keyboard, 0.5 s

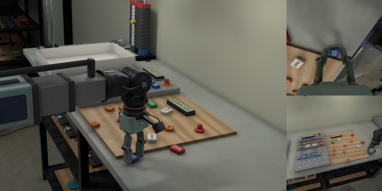R -11 596 1060, 0 100 0, -66 1 -75, 39. Base. Camera 618, 1 36 93, 100 -3 0

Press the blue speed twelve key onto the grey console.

> a1 r2 s1 x39
